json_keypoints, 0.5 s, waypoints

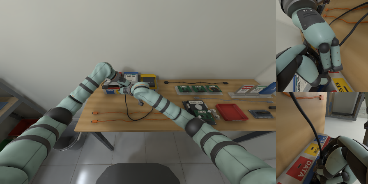R 576 81 898, 75 1 -66, -1 100 0, 7, tips 15 25 90, 15 53 92, 5 36 62. L 591 79 895, 25 0 -97, 3 100 1, 11, tips 14 -22 91, 15 -54 92, 5 -38 53. Base. Head 0 40. Camera 155 1 1349, 67 0 -74, 0 -100 0
{"right": {"points": [486.1, 80.1, 977.4, 575.9, 67.4, 897.7, 575.6, 94.2, 897.6], "thumb": [14.5, 25.4, 90.4], "index": [14.7, 53.4, 91.5], "middle": [5.4, 36.4, 62.0]}, "left": {"points": [561.2, 79.4, 1011.6, 591.7, 94.8, 895.6, 590.8, 63.7, 895.4], "thumb": [13.5, -22.1, 91.2], "index": [14.5, -54.0, 92.1], "middle": [5.3, -37.6, 53.0]}, "base": [0.0, 0.0, 0.000], "head": [-0.001, 0.691]}

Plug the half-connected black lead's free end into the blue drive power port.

{"right": {"points": [457.6, 67.5, 1001.7, 546.9, 54.7, 921.5, 546.7, 81.7, 921.4], "thumb": [14.5, 25.2, 90.4], "index": [14.4, 53.4, 91.4], "middle": [5.4, 36.4, 61.9]}, "left": {"points": [560.9, 78.8, 1011.5, 591.2, 88.6, 895.3, 590.6, 68.6, 895.2], "thumb": [13.8, -32.2, 86.9], "index": [16.7, -42.2, 86.2], "middle": [5.4, -37.7, 53.0]}}
